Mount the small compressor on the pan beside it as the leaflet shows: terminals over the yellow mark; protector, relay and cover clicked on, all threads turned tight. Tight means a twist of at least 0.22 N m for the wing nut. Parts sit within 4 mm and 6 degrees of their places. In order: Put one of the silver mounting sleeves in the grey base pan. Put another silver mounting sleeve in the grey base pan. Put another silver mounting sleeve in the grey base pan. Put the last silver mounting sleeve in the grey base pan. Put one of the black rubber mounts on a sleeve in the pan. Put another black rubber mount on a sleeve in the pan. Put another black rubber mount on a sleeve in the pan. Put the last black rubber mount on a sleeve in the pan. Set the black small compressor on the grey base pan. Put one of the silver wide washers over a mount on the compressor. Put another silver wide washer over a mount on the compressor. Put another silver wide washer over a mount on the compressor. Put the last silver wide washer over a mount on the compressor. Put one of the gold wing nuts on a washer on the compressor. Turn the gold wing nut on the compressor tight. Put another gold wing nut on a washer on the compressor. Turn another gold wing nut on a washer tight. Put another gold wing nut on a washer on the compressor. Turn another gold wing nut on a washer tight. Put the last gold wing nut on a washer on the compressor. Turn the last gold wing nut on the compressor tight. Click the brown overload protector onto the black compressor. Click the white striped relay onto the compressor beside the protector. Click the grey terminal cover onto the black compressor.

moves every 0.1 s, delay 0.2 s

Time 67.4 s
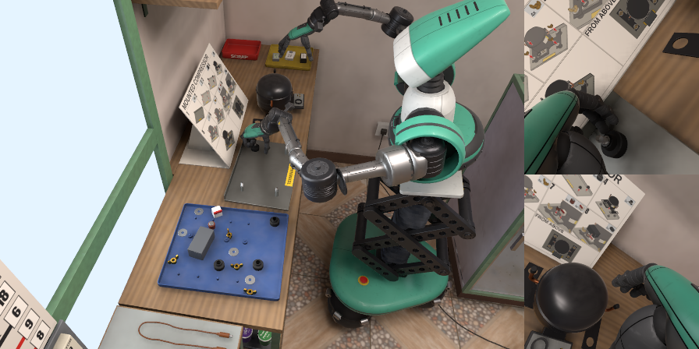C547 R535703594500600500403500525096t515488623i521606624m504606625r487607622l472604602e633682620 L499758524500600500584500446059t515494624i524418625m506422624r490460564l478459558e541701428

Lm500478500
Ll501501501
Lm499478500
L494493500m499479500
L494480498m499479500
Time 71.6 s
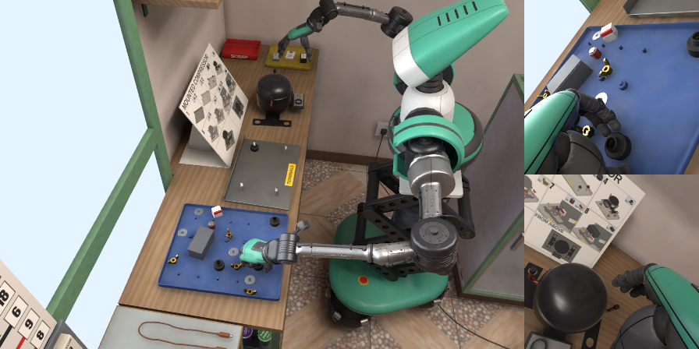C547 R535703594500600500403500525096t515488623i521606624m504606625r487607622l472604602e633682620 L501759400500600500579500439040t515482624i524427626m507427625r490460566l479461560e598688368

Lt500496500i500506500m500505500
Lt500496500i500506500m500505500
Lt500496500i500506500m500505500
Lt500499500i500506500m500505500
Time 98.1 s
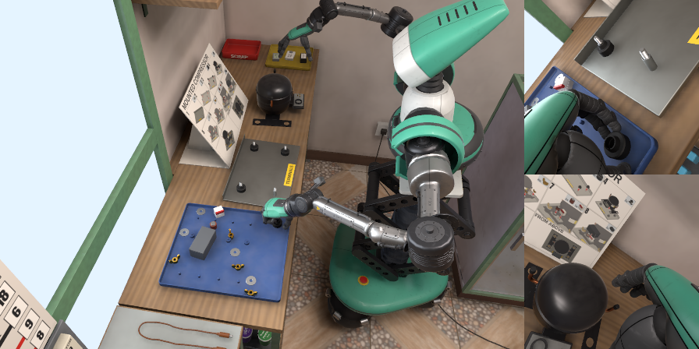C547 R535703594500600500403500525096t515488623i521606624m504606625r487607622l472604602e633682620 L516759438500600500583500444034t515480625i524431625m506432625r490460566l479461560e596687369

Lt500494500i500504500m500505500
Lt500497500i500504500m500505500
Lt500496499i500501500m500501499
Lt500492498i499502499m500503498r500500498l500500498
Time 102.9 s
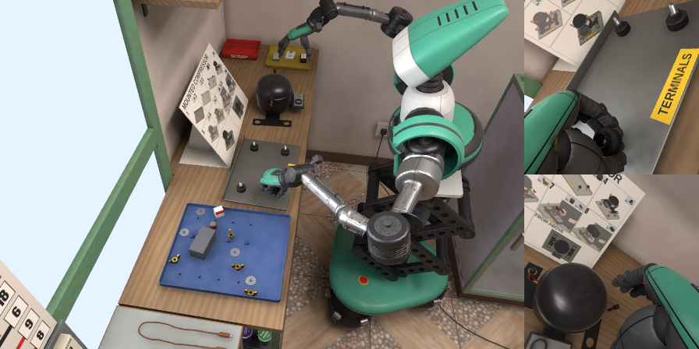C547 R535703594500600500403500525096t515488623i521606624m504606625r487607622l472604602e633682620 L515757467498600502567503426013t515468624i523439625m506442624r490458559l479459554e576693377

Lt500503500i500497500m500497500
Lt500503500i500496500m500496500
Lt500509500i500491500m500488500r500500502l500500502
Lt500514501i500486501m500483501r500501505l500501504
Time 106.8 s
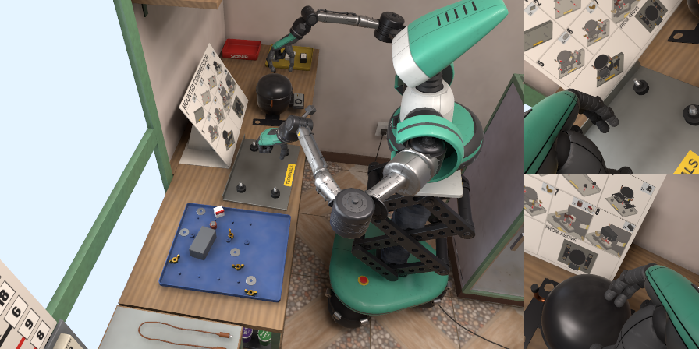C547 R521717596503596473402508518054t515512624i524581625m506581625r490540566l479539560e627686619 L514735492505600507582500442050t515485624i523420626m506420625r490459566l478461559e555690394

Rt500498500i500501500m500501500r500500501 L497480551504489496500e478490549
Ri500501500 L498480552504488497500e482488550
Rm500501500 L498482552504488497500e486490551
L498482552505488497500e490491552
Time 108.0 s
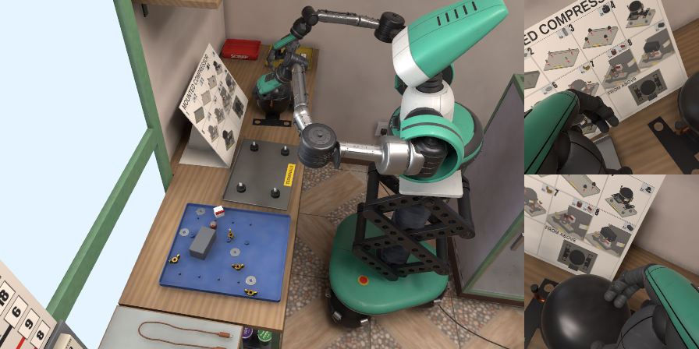C547 R522717596502596473402507518050t515515624i524579625m506579625r490540566l479539560e627686619 L511716545512596524597493479050t515486624i523420626m506420625r490459566l478461559e539683443

B500493503
B500482508
B500469514
B500458519
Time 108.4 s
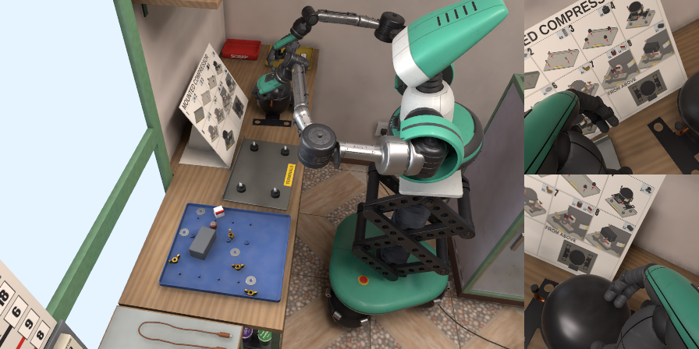C547 R521717596502596473402507518050t515515624i524579625m506579625r490540566l479539560e627686620 L511716545512596524598494479050t515486624i523420626m506420625r490459566l478461559e540683443

L501500504 B500451522
B500447524
B500448524
B500452522
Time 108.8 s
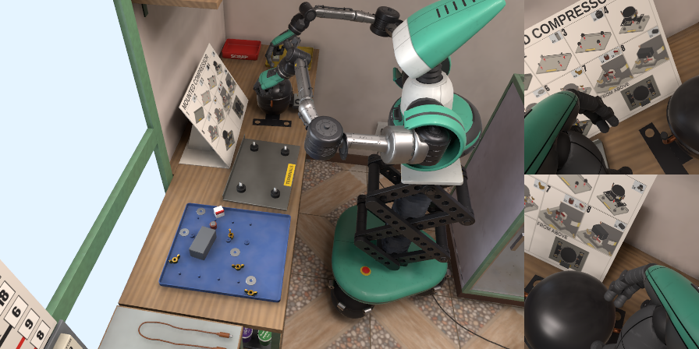C547 R520717606503596473401507513050t515515624i524579625m506579625r490540566l479539560e625686634 L513716554510596525598494483050t515486624i523420626m506420625r490459566l478461559e546683453

B500460518
B500471513
B500484507
hold
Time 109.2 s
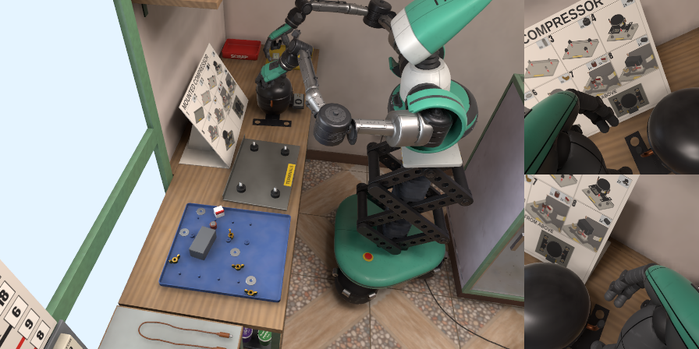C547 R519717616505596473401507508050t515515624i524579625m506579625r490540566l479539560e621686651 L514716564509596525599494489050t515486624i523420626m506420625r490459566l478461559e553683466

hold
hold
hold
hold
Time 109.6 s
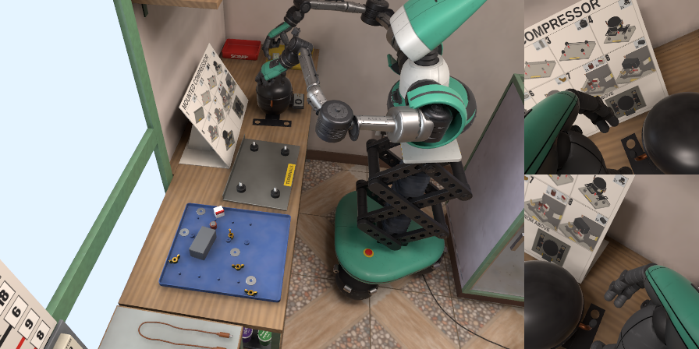C547 R518717619505596473400507506050t515515624i524579625m506579625r490540566l479539560e620686654 L514716566509596525599494491050t515486624i523420626m506420625r490459566l478461559e554683469

hold
hold
R497512498t500501500i500499500m500499500 L500513500t500499500i500501500m500501500
R494525497t500505500i500495500m500495500 L500527502500501500500t500495500i500505500m500505500
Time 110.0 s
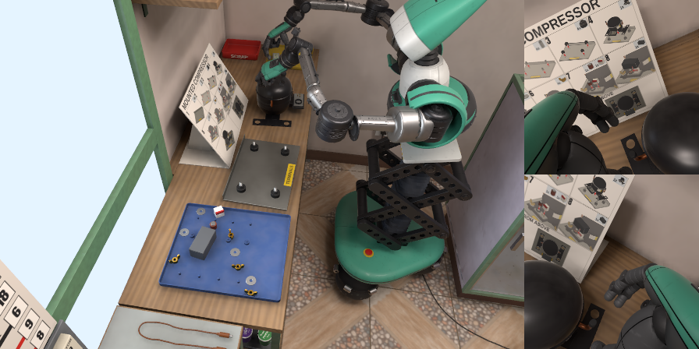C547 R518717619505596473400507506050t515515624i524579625m506579625r490540566l479539560e620686655 L514716567509596525599494491050t515486624i523420626m506420625r490459566l478461559e554683469

R493536497 L500538504
R495538498t500505500i500495500m500495500 L499539503500501500500t500495500i500506500m500505500
R498538498t500504500i500496500m500496500 L500538502t500496500i500505500m500504500e500515499
R500535497t500499500i499500500m500499500 L501536501i500503499m500502499r500500499
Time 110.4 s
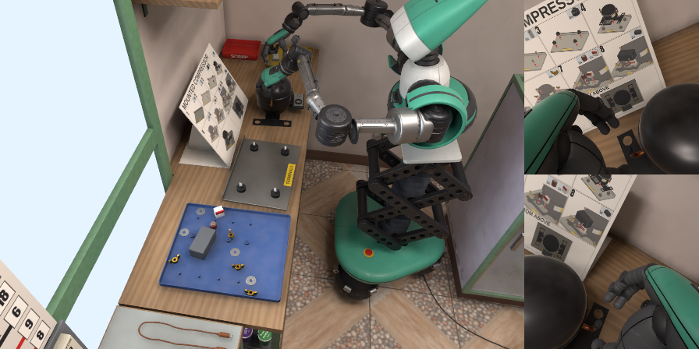C547 R516725618505596473400507506043t515518624i524576625m506575625r490540566l479539560e619688654 L514724567509596525599494490043t515482625i523424626m506424625r490459566l478461559e554687469

R501531496t500509499i499496500m500496499r500500499l500500499 L501532503t500494499i500503499m500503499r500500497l501500498
R500528495t500501500i500499500m500499500r500500499l499500500 L501529505t500499500i500501500m500501500r500501500l501500500
R500525494t500506499i500497499m500497499l500500499 L501525507t500496499i500502500m500502500r500500499l500500499
R500522493t500498501i501500500m500501501r500500501l500500501e498501499 L501522507t500501500i500499500m500500501r500500502l500500501
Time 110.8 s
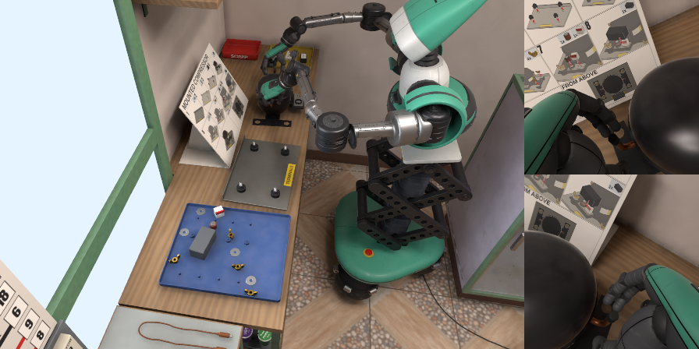C547 R515740617505596473400507506037t515521624i523573625m506572625r490540566l479539560e618692654 L514739568509596525599493489035t515478624i523429625m506428625r490459565l479461559e554694469

R500513495e498500499 L500513504t500501500
L501506501
Rt500499500
Rl500500499
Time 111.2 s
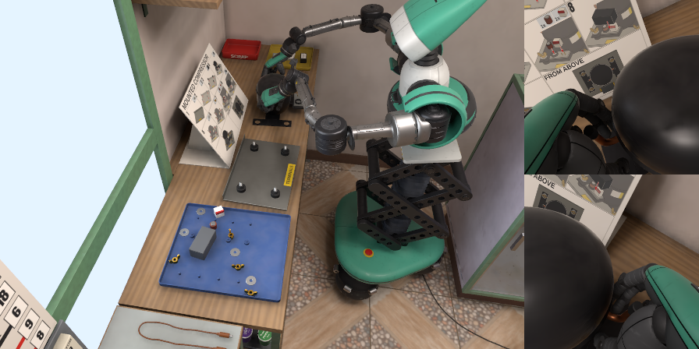C547 R515748615505596473400507506033t515523624i524571625m506571625r490540566l479539560e617693654 L514748571509596525599493489032t515476624i523429625m506429625r490460566l479461559e554698472

R500500500
hold
L500499500
L500498500
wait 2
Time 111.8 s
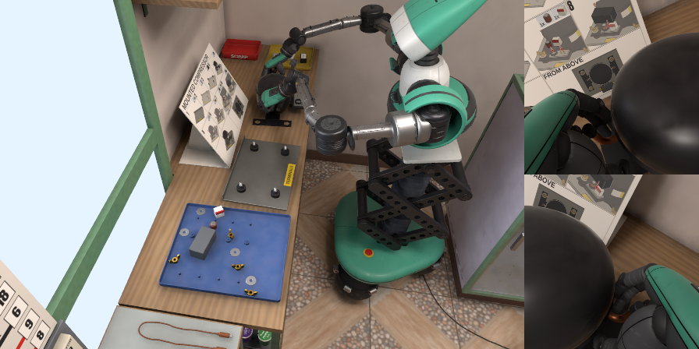C547 R515749615505596473400507506034t515522624i524571625m506571626r490540566l478539559e617694653 L514748571509596525599494489034t515477624i523429625m506429626r490460566l479461559e554698472

hold
Rt500502500i500498500m500497500 Lt500498500i500502500m500503499
Rt500505500i500496500m500495500 Lt500496500i500504500m500506499
Ri500496500m500495500 Lm500505500
Rt500504500i500496500m500494500 Lt500496500i500504500m500504500
Rt500504500i500496500m500494500 Lt500497500i500504500m500504500
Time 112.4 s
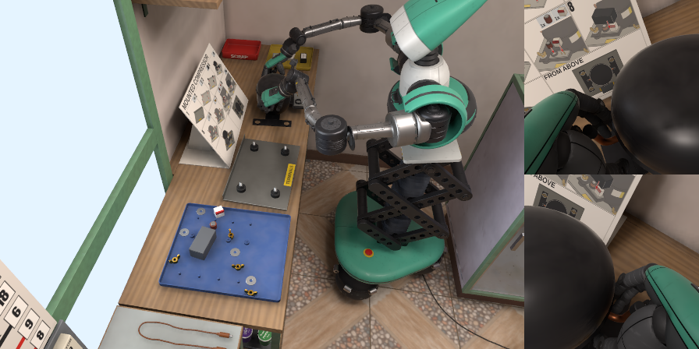C547 R515749615505596473400507506030t515524624i524569625m506569626r490540566l478539559e617694653 L514748571509596525599494489030t515476624i523430625m506431625r490460566l479461559e554698472

Rt500504500i500496500m500494500 Lt500497500i500504500m500505500
Rt500504500i500495500m500494500 Lt500497500i500504500
Rt500504500i500495500m500494500 Lt500496500i500504500m500504500
Rt500504500i500495500m500494500 Li500504500m500505500
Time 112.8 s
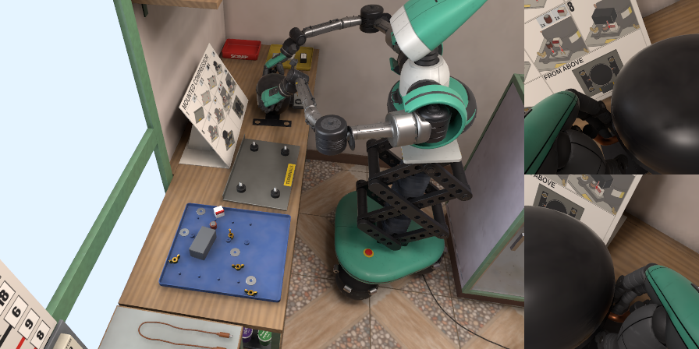C547 R515749615505596473400507506019t515529624i524564625m506562626r490540566l478539559e617694653 L514748571509596525599494489021t515471624i523435625m506437625r490460566l479461559e554698472

Rt500504500i500495500m500494499 Lt500496500i500504500m500505500
Rt500504500i500495500m500494499 Lt500496500i500504500m500505500
Rt500504500i500495500m500496500 Lt500496500i500504500m500505500
Rt500504500i500495500 Lt500496500i500504500m500505500
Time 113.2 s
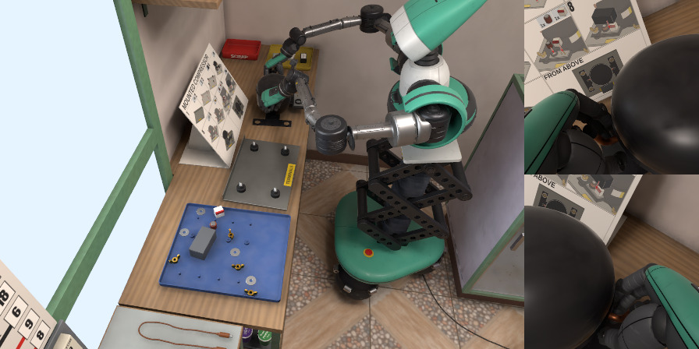C547 R515749615505596473400507506007t515534624i524558625m506555626r490540566l478539559e617694653 L514748571509596525599494489011t515468624i523440625m506442625r490460566l479461559e554698472

Rt500504500i500495500 Lt500496500i500504500m500504500
R501499500500499500500t500505500 Lt500496500i500505500m500503500
Rt499505500 Lt500496500i500505500
Rt500509497i498494498m500495498r500500499 Lt499496500
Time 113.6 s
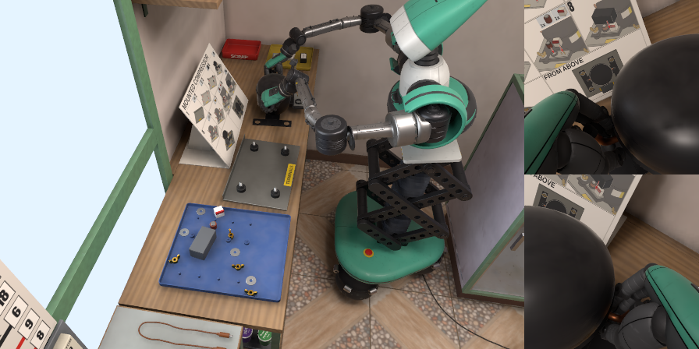C547 R515749615505596473400507506000t516539624i524553626m506551626r490540566l478539559e617694653 L514748571509596525599494489001t515463624i523445625m506448625r490460566l479461559e554698472

R500500499t502522490i496488495m499487494r500500497l501501498 Lt499500500i500501500
Rt503525488i496487494m498486492 Lt501491496i499505497m499505497r500500498l500500499
Rt502517492i498491496m499491495r500500497l501501497 Lt503478489i497512494m499512493r500500497l500500497
Rt503518492i498490496m501492495r500500497 Lt505466480i495518491m498518489
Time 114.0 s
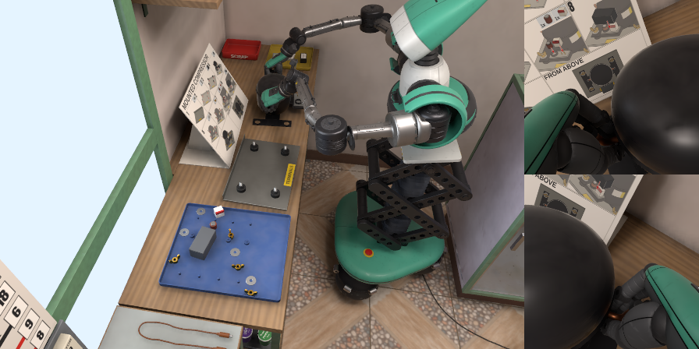C547 R515749615505596473400507505000t515542624i523549625m506549625r490540565l479539559e618694654 L514748571509596525599494489000t515459624i524448626m506449626r490460566l479461559e554698472

Rt503522489i496489495m499490494r500500497l500500498 Lt503474486i496514493m499513492r500500497l501499497
Rt503526487i495487494m499488493r500500497l500500498 Lt505469481i494518491m499513491r500500497l501499498
Rt503529484i494485493m497487492r500500497l500500498 Ll501499498
Rt504533481i496481491m497486491l500501498 L500498501t504469481r500500497l500500498
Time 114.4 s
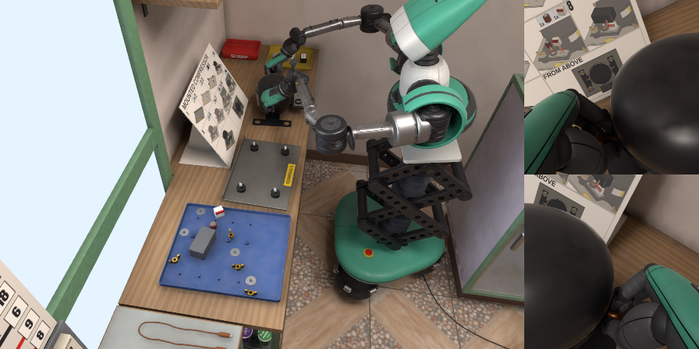C547 R515749615505596474400507505000t516544623i524549625m507546624r490540562l479540556e618694654 L514748571509596525599493489000t516453621i525449625m505457622r490460563l479461556e554698472

Rt505536478i495480489m497485489r500501497l500501498 Lm499506496l500500498
Ri494482490l500501498 Lm499506496r499500497l500500498
Rl500501498 Lr499499497l500499498
Rr499501499 Li493519491
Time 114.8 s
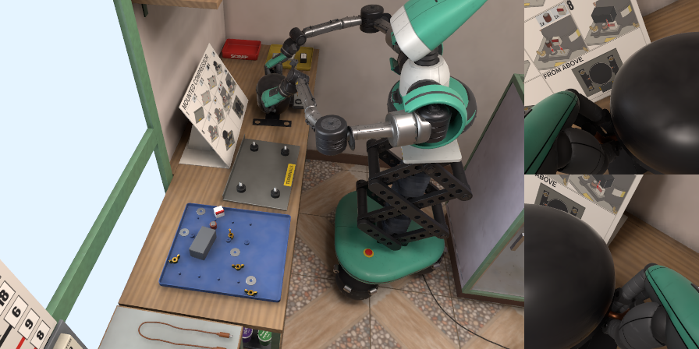C547 R515749615505596473400507505000t515544623i523548625m506545623r490540559l479541553e618694654 L514748571509596525599494490000t516452621i525449625m505461619r491460560l479460554e554698472

Ri495481490m498485490 Ll500499499
R499497500r500501499 L499497500m499507496r500499499l500499499
R499492500500500499500r500501499 L499492500500500499500
R500487499500500498500 L500486500500500497500r500499499
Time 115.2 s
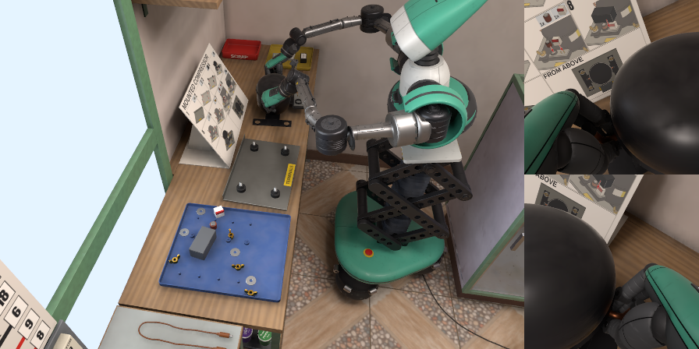C547 R515749615505596473400507505000t515544623i523548625m506545623r490541557l478542551e618694654 L514748571509596525599494490000t516452621i525449625m505461619r490459557l478459552e554698472

R500483499500500495500r500501499 L501481500500501495500t505469481r500498499
R501479499500500494500 L501475500500501494500
R503476499499500493500 L503470500501500493500i493521489
R504473498499500493500 L505470499501500492500
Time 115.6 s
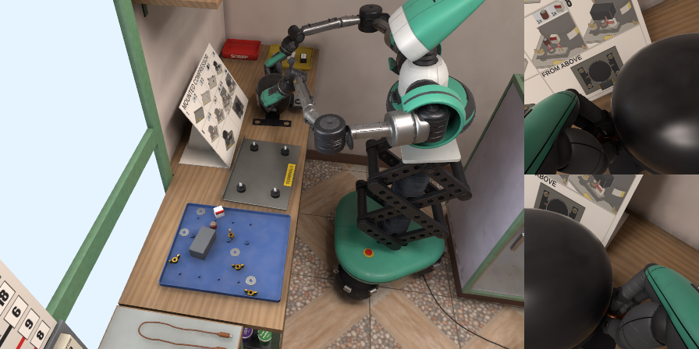C547 R515747615511596474401513505000t515544623i523549625m506544623r490542556l478542551e617693653 L514747571515596524599487490000t516453622i525447626m505462619r490457556l478458551e554698472

R505472497499500493500t505537478i494479489m498485490 L506466498501500492500e499487504
R503467498499500493500 L504468498501501493500e499488505
R502472498 L503475499501501496500e500491503
R501478497499499499500 Le500496501
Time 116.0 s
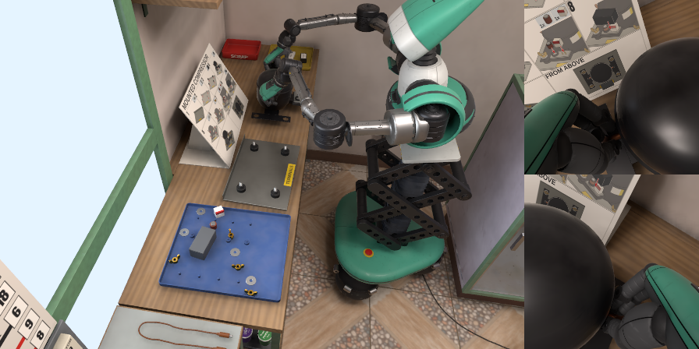C547 R517742615522594473403524506000t516544623i524552626m506544623r490543556l478542551e613692652 L515738571526594523597476491000t516452621i525447626m505462619r490457556l478458551e554694474

Ri492475488m499492494
L503491499
hold
R501481493 L503485495
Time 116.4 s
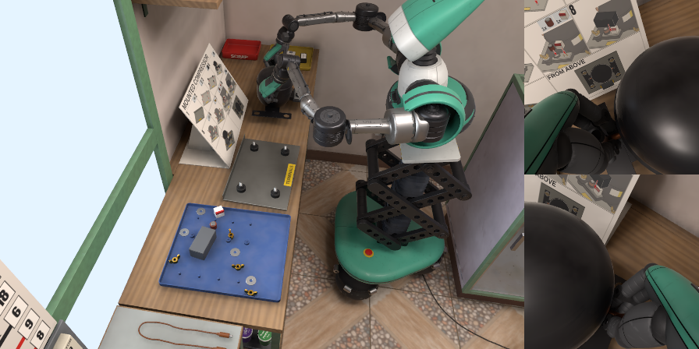C547 R517739615525593472404528506000t516548622i525554627m505538620r490543556l478542551e611691651 L516736571529593522596473490000t516451621i525446626m505462619r490457556l478458551e554693475

R500473487 L502477489
R499467477 L500471479e500491482
R498468468499500501500 L499472470502501500500e501491475
R499475459 L497479462501502499500e503495469
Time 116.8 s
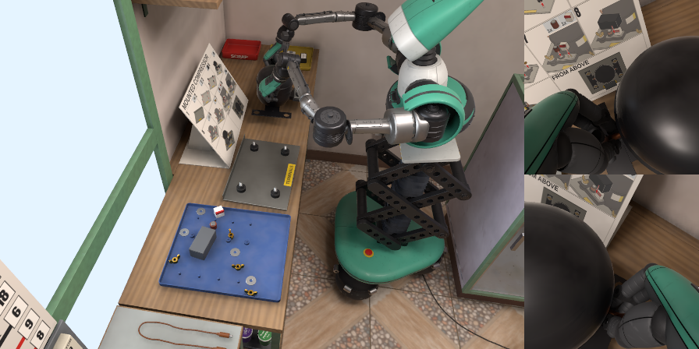C547 R517737614525593472404528506000t516548622i525554627m505538620r490543556l478542551e611690651 L515734569529593522596473490000t516451621i525446626m505463619r490457556l478458551e554692473

R498481455499501500500 L496485457501503499500e505499465
R498485453499501500500 L495489455501503499500e507501463
R498487453499501500500 L496491455501503499500e509501463
R498487453499501500500 L495490456501503499500e510501466
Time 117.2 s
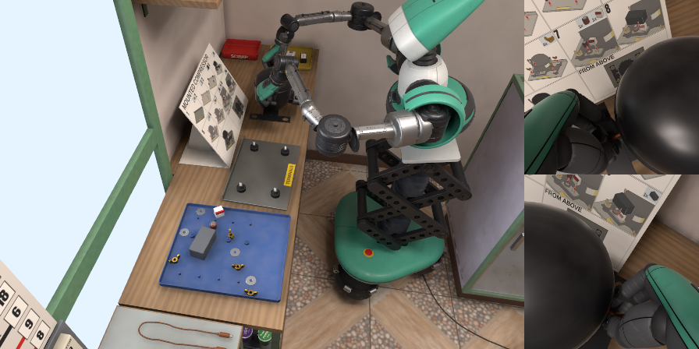C547 R516732599526592472405529509000t516548622i525554627m505538619r490543556l478542551e605689648 L513729554531593522595471488000t516451621i525446626m505463619r490457556l478458551e555690462

R498487454499502500500 L496490456501503499500e512501467
R499488454498502500500 L496491456501503499500e513501468
R499488454498501500500 L496491456501503499500e514500469
R499489454499501500500 L496492456501503499500e514500471
